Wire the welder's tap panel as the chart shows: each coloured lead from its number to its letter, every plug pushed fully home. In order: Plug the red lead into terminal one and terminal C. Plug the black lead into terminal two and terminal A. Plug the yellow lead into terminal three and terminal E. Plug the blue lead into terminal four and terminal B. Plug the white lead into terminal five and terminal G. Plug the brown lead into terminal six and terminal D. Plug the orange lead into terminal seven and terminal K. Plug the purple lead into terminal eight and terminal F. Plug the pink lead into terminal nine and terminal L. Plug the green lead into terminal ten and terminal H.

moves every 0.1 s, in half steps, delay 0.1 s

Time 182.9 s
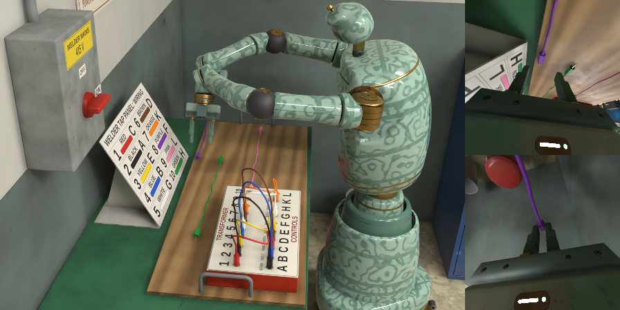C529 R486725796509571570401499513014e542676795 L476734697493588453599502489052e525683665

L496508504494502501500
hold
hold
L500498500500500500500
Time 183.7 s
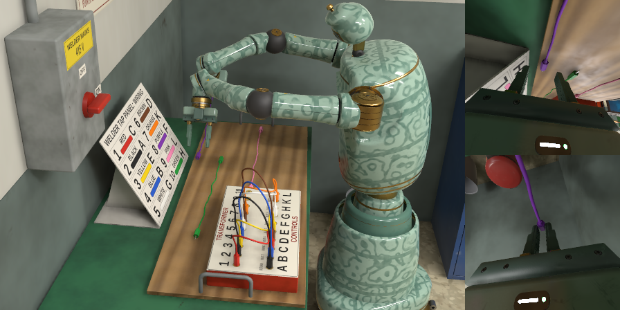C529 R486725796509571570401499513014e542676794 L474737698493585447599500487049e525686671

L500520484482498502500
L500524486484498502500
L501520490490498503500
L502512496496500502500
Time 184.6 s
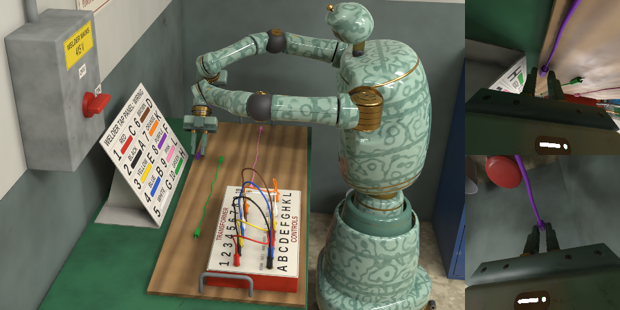C529 R486724796509571570401499513014e543676795 L474743694492577436599500488022e525690675

hold
hold
hold
R502496498498500500500 L502496502502500500500
R500488496492500501500 L502488504506500499500
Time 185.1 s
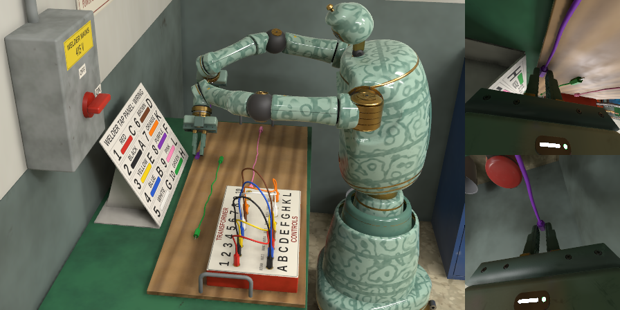C529 R486725796509571570401499513014e543676795 L474743694492577436599500488014e525690675

R501478492484500502500 L503478508516498500500
R502468486475500505500 L505468513526498499500
R500470480469502507500 L508460515532496500500
R499478478465506508500 L516460518536492504500
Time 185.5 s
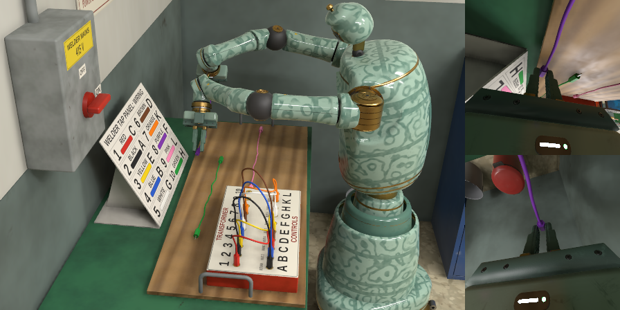C529 R486721794508578562401499513014e544673798 L475739696493583445599501489014e525687671

R499488476467508510500 L520462518535488508500e498482445
R499496474468508512500 L526464519533484508500
R499500474468508512500 L528466519533482508500
R501502476468508512500 L528466519533482510500
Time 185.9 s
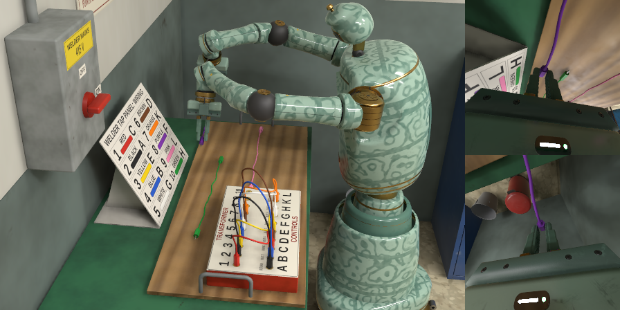C529 R486718789504591541402496519014e545671804 L479731700492594467600507498014e525682659

R501502474468508512500 L528468519535482510500
R499502474466510512500 L528468519535482510500
R499502474466510512500 L528468519533482510500
R499502474468508512500 L528468519533482510500
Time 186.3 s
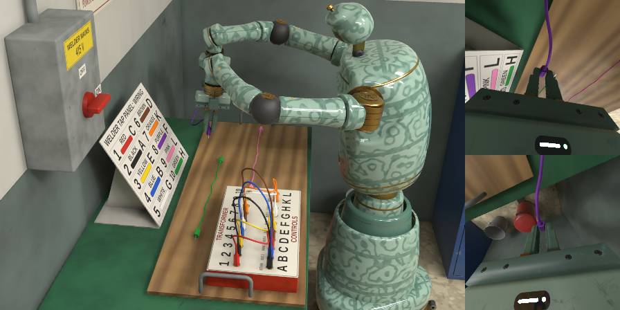C529 R485719783497598518404492527014e547673812 L484724704487599490598514513014e527680647

R499500472468508514500 L530474522533482512500
R499498470468508512500 L530482522533482512500
R497496470468508512500 L532488524535482510500
R498496468468508512500 L532494524535484510500
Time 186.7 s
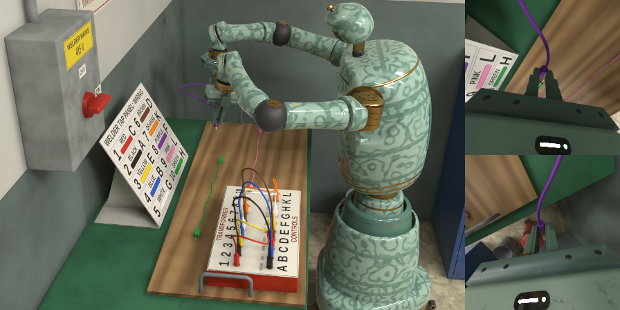C529 R485719777487599495407490535014e550677820 L491718709478597512594517530014e530681637

R498496468468510512500 L533496524533484510500
R498496468468510512500 L533496524533482510500
R500496468468508512500 L533494524533482512500
R500494468468508512500 L533494524533484512500
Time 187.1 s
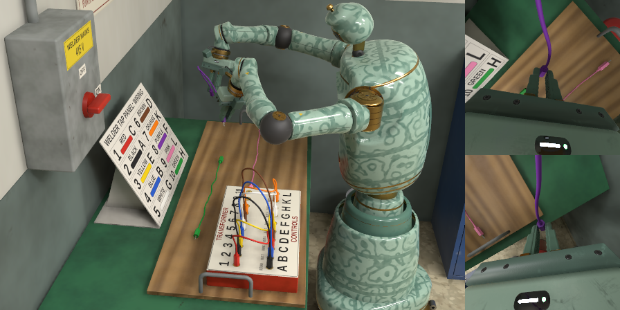C529 R484718770477594474410490544013e553683826 L497717714468589532587514546014e534687628

R498494468466508514500 L533494524533484510500
R498494468466508514500 L533496524533484510500
R498494468468508512500 L532496524533484512500
R498494468471508511500 L532496524531484512500
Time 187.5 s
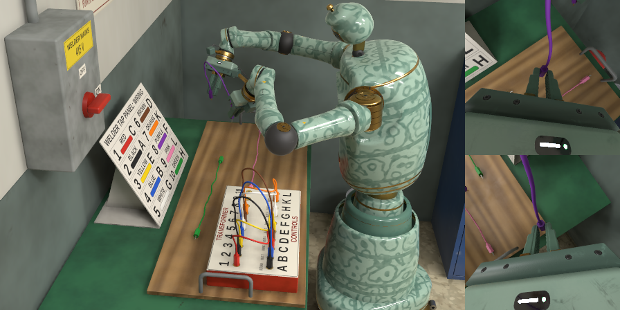C529 R483718763466582455414493551013e556690832 L504717719456576548580508560014e537692623

R499494474475506509500 L526496519525488509500
R500496484483504508500 L519496512517492506500
R501498490489504505500 L511496507512496503500
R501498494496502502500
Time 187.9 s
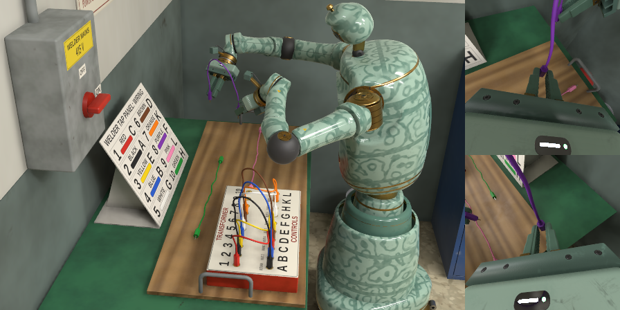C529 R482717758459571443417497556013e559697834 L509716723447563556573501568014e538698621

hold
hold
hold
R502500500
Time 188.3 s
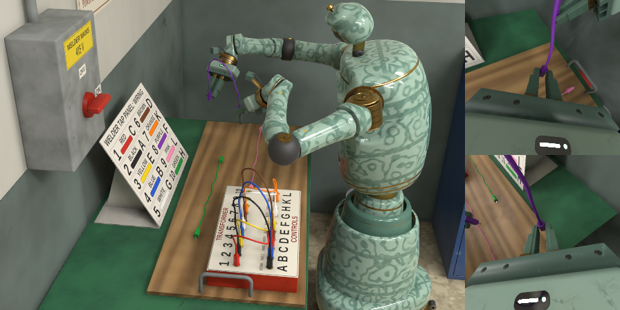C529 R482717757458569442418497557013e559697834 L510716724446562557573500569014e539699621

hold
B498504502
B495510506
R502496496 B492517511
B489525516
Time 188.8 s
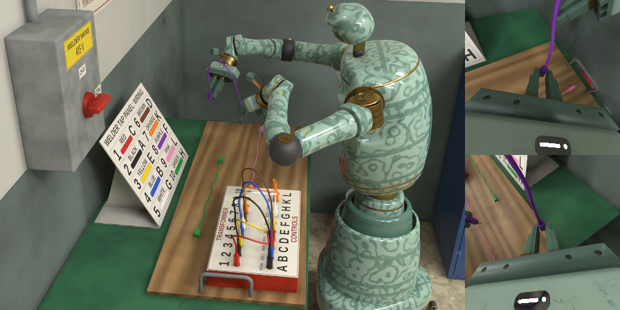C529 R483717754458569441417497556013e559697832 L510716721446562557572500569014e540699618

B485532520
B482537523
B480542526
B478546529
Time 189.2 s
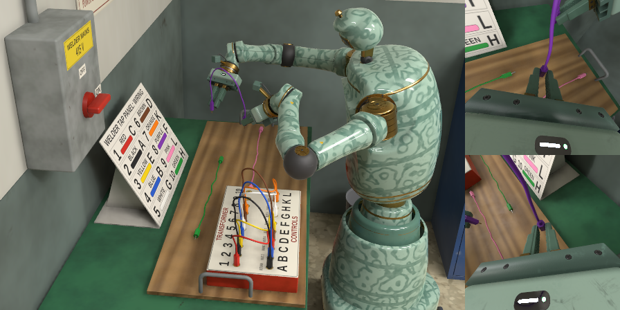C529 R486717731462569439414497551013e557697813 L515716700443562554568500573014e551699599

B476549531
B475551532
B475552532
B475552532
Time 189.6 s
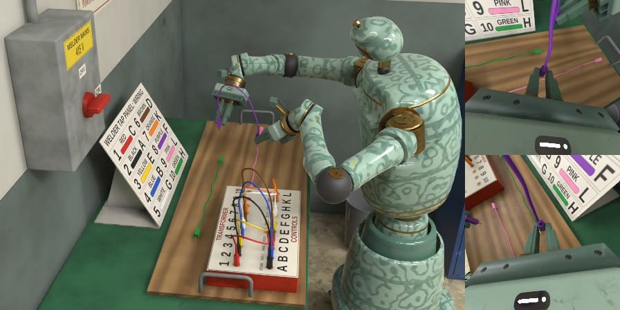C529 R493717695467569436410497543013e557697783 L525716666438562548561500579014e570699570

B475550531
B476547530
B479544528
B481540525
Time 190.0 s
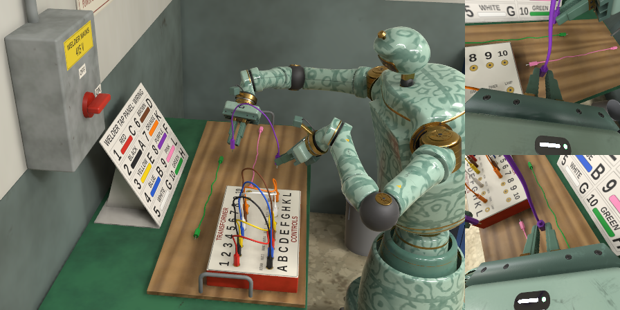C529 R504717659473570433406497534013e559697753 L539716633434562542554500584014e592699542

B484534521
B487527517
B490520513
B494514508
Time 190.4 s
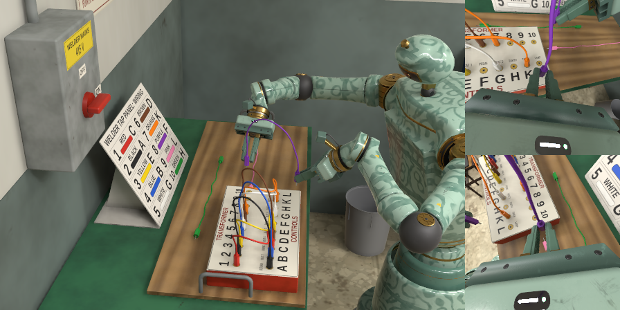C529 R514716635478570432404497528013e562697732 L550716611431562538548500588014e609699523

hold
hold
hold
hold
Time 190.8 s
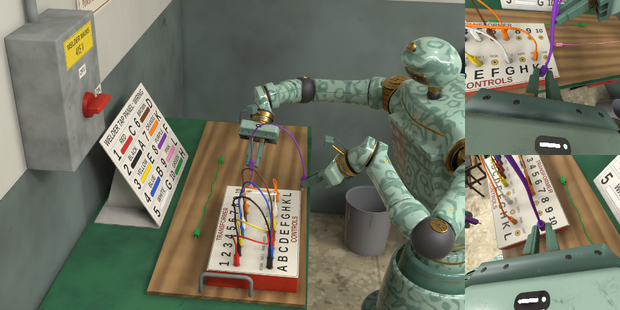C529 R516717629479570431404497527013e563697727 L553716606431562537547500588014e613699519

hold
hold
hold
R499500488 L491500489
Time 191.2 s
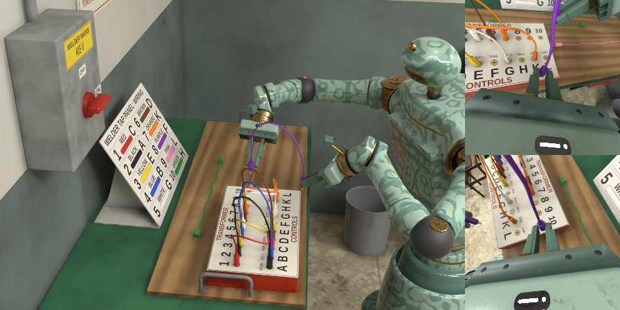C529 R516717629479569431404497527013e563697727 L553716607431562537547500588014e613699519

R497504473 L477504473
R494508451 L457510453
R491510437498500500500 L443512437
R490512430 L437512430502500498500
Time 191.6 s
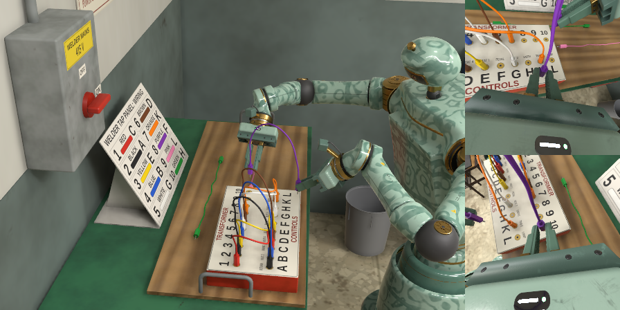C529 R515718624479570431404497527013e562698722 L547717601431562537547500588014e616700517

R490514432 L439512433
R490512443 L450514444500498500500
R493512455 L461514455
R497510470 L475510471
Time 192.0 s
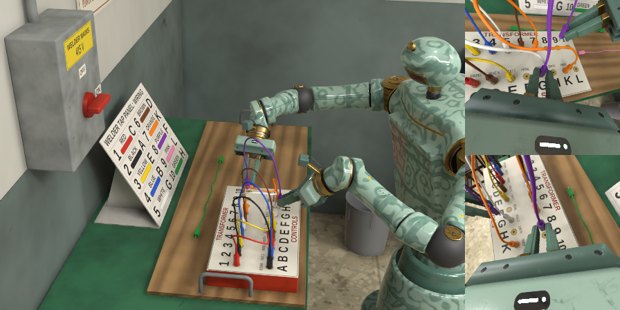C529 R512721610479569431404498527013e559699709 L534720588432563538547498588014e620701515

R498508482498500500500 L486506482
R499508492 L495508493
R502508498 L498510498
R502508500 L502508500
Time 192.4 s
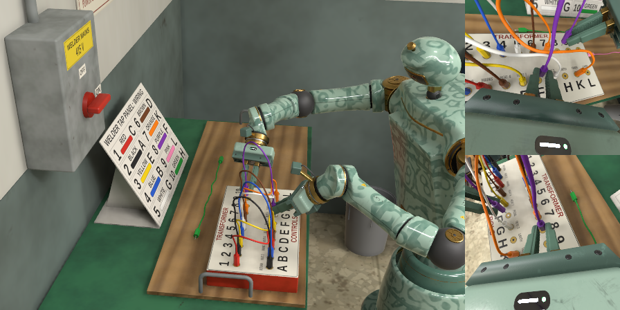C529 R512723605479569430404498527013e559700704 L530722583431562537546499589014e621702514

L502502500
hold
hold
hold
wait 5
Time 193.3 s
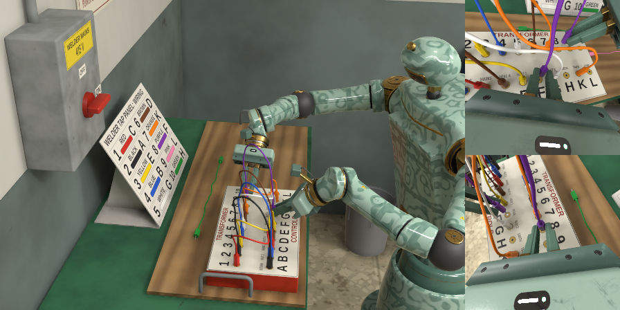C529 R512724605479569430404498527013e559701704 L530723583431562537546498589014e621703514

R502500500
hold
hold
R502498500
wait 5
R503504494 L506504497502500500500
R505508491 L509510493
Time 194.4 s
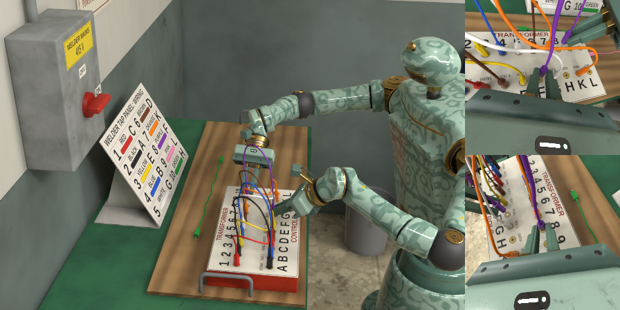C529 R512725605479569430404498527013e559701704 L530723583431562537546498589014e621703514

R505510493 L507510495
R502510498 L504510498
R500514500 L502514502
R500516500 L502518500
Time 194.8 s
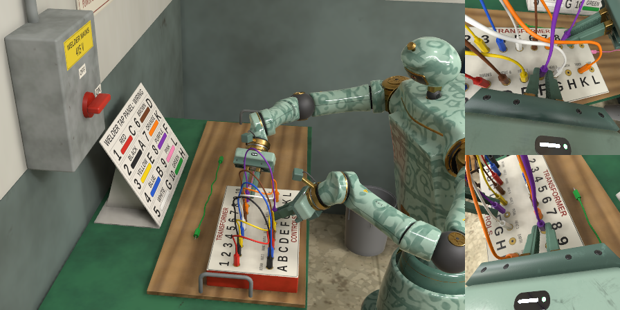C529 R512727603479569430404498527013e559702703 L531726582431562538546498589014e623704513

R502512500 L502514500
hold
hold
hold
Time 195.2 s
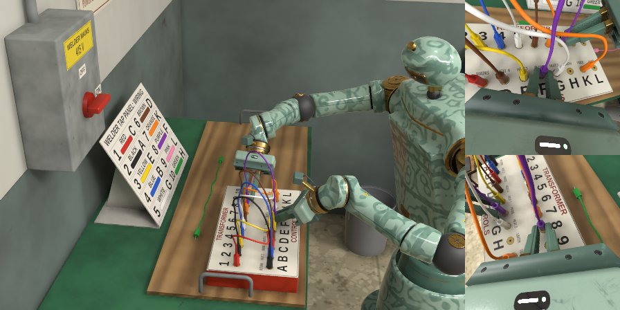C529 R512729603479568430404498527013e559704704 L531728582431561538546498589014e624705514

hold
R502510500 L502512500
R502520500 L502522500
R502528500 L502530500
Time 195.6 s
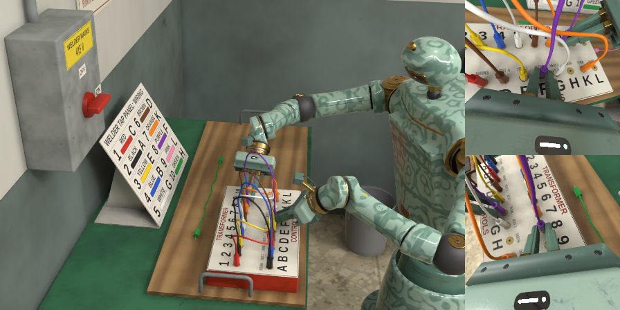C529 R512729604479568430404498527013e559704704 L531728582430561538546498589014e624706514

R500534500 L500536500
R500534500 L500532500
R500524500 L502526500
R500510500 L502512500
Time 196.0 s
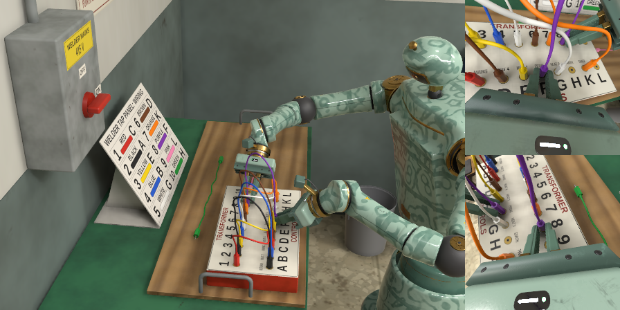C529 R512731603478566428404498527013e560706704 L531730582429559538546499589014e625707514

R500496500 L500496500
R500492500 L500494500
hold
L502494500
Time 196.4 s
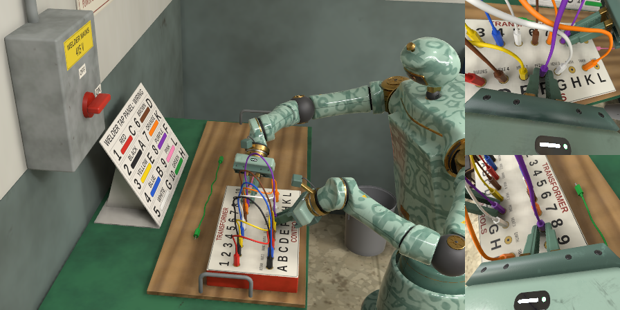C529 R512731603480569430404499526013e559705703 L531730582432562538546497589014e623706514

hold
R502498500500500500500 L502498500500500500500
hold
hold
hold
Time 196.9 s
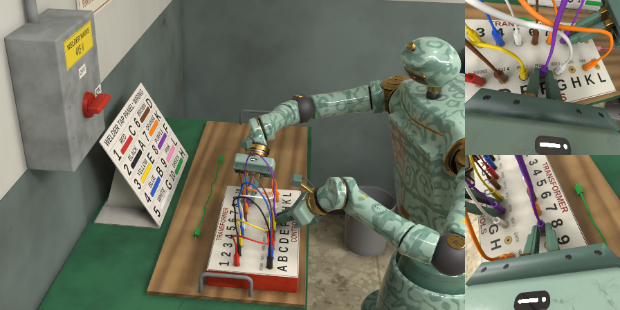C529 R512731603480569431404499526013e560704703 L531730582432563538546497589014e623706514

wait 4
R502498500500500500510 L502498500500500500510
R502498500500500500508 L502498500500500500508
hold
hold
hold
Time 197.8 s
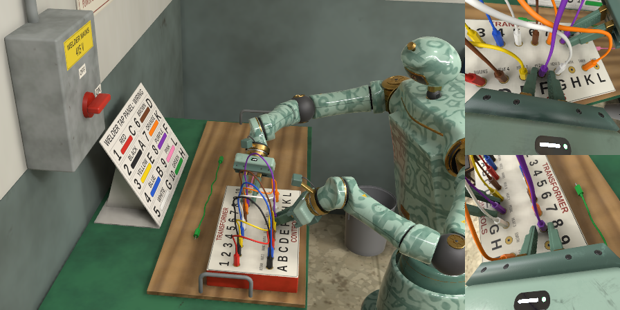C529 R512731603480569431404499526021e559704703 L531730582432563538546497589022e623706514

R503496510 L511496495
R507488525498500502500 L523488489500500502500
R513474546 L538476488
R519462567500500500500 L549462496
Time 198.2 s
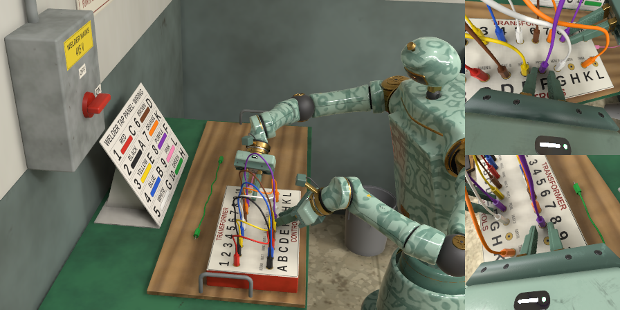C529 R513729607479569430404498527021e560704706 L535728580431562538546498589022e626705512

R517448576 L547448509
R513438576 L539440527
R509444561 L527446529
R507460543 L518460522
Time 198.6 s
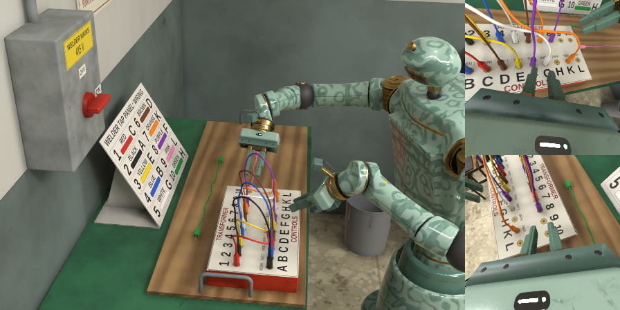C529 R516718622479568430404498527021e561700720 L544717583431562537546498589022e629700510

R505476523 L511478513
R503488508 L505490507
hold
hold
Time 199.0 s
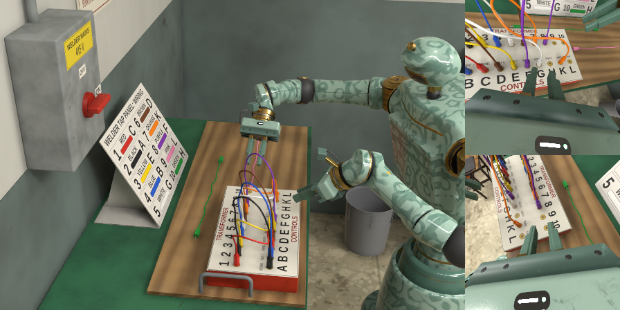C529 R517714627479569430404498527021e563697725 L546713586431562537546498589022e628698510

R500500500
hold
B500499498
B498493489
B496484473
B493474456
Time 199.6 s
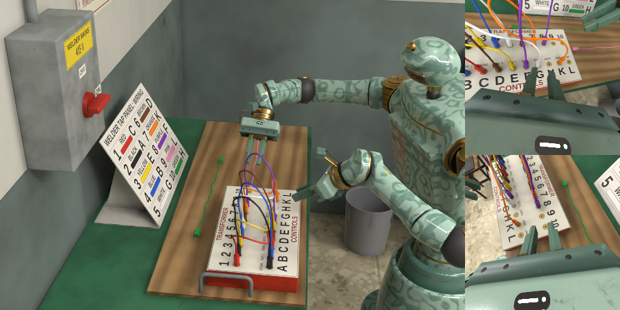C529 R517714629479569431404498528021e564697728 L545713588432562539548498588022e626698512

B490467444
B489463437
B489463436
B490466441
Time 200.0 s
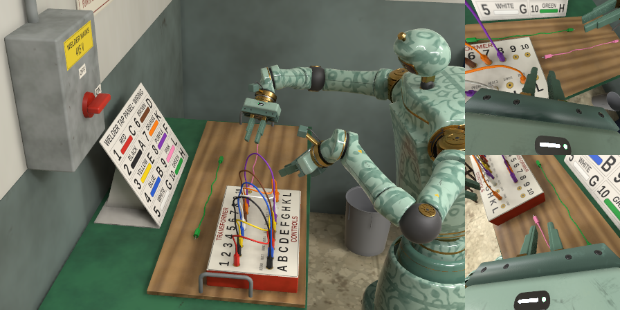C529 R518714669468569435410498543021e579697758 L539713624439562549561498579022e607698535

B492472452
B494481468
B497491485
hold
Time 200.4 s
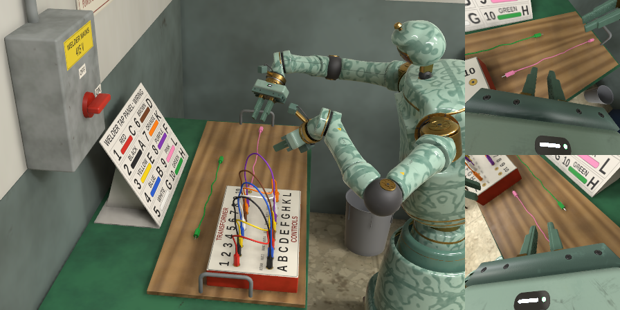C529 R524714704459568440416499555021e598697783 L539713656446562556571498570022e593698559

hold
hold
L502498502
hold
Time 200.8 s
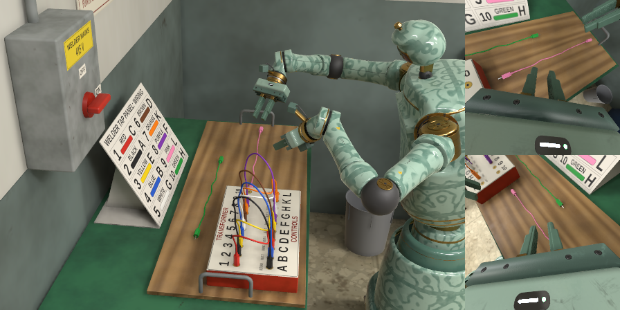C529 R524714705459569440417498556021e599697784 L539713657446562557572498569022e593698560

hold
R502500504506498499530 L498500498496504500530
R503502512512496499500 L496504498490508499500
R504508519520494498500 L491508495480514498500
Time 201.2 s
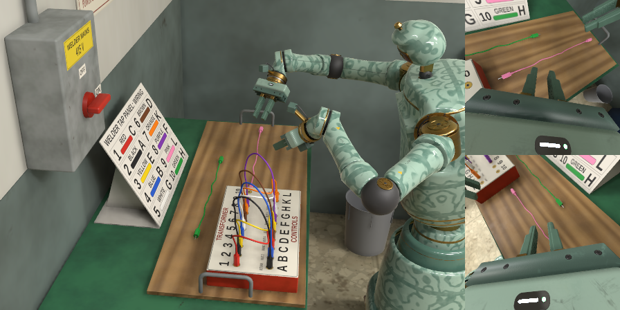C529 R524714705459570441417498555026e598696784 L539713657447563557573499569029e593698560

R505510527529490497500 L487512492472520495500
R505512529535488496500 L485512490470522495500
R505512531537490496500 L483512490468522496500
R505512531535490494500 L483512490468522496500
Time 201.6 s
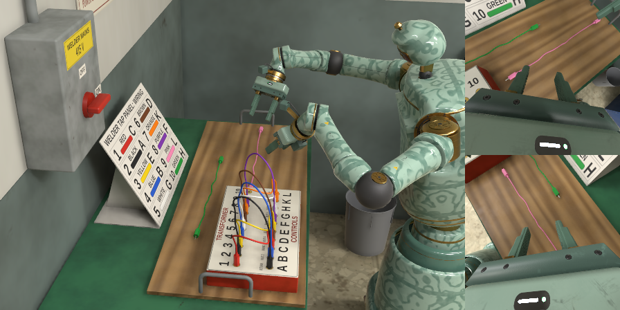C529 R525716711464581453413489548051e597692782 L536716655456574551581508558052e589695563

R504510533535488494500 L485512492468522494500
R504510533537488496500 L485512490468522494500
R505510531537490496500 L483512490468522496500
R507510529535490496500 L483512490468522496500
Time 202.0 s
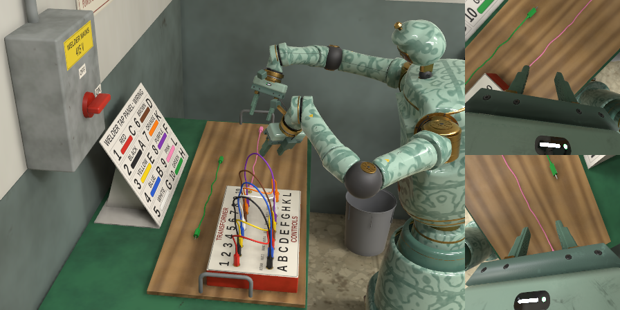C529 R526719717470592473409481537051e594686779 L532719653467586539590517540052e583691570

R505512531535490496500 L483512492468522494500
R505512531535490494500 L485514492468522494500
R505514531535492492500 L485516490466520494500
R505516529533494490500 L485518490465514492500
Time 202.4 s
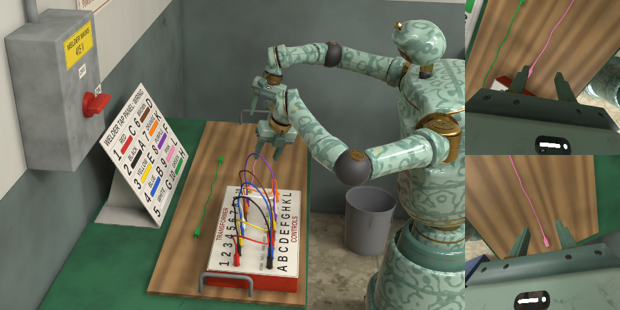C529 R527722724475597496406477524051e592682775 L528722652476594523596520519052e578688578

R505520529532498488500 L485518492465510492500
R505522527530500483500 L485520492463508492500
R505522527530500483500 L485522492463508492500
R507524527530500483500 L485522492463508492500
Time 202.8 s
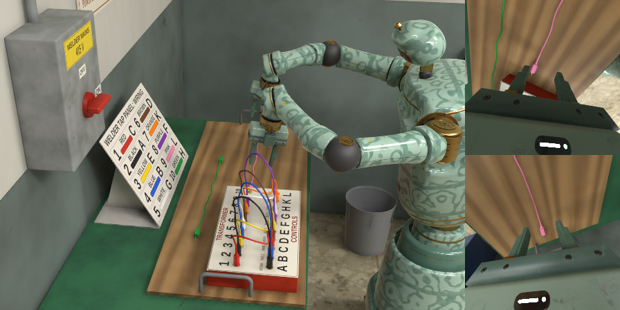C529 R527726730485597518403482516051e590679768 L524726650483599499598517505052e573684590

R507522527530500483500 L487522492463508492500
R505522527532502484500 L487522492463508492500
R505522527532502486500 L487522492463508490500
R505522527530500485500 L485522492463508490500
